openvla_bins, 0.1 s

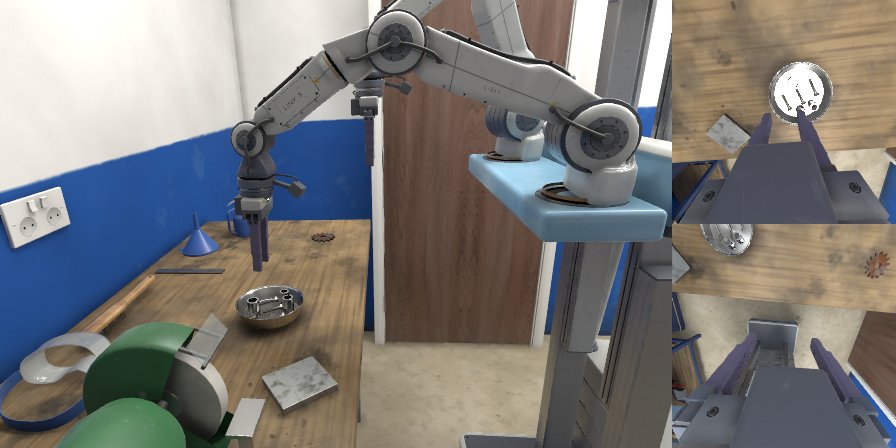R 81 -156 943, 5 95 32, 10 -32 94, 80. L -151 73 810, 0 95 33, 10 -32 94, 36. Camera 1379, -5 -95 -32

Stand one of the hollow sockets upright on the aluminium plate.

128 128 128 128 128 128 255 123 138 136 128 128 128 115
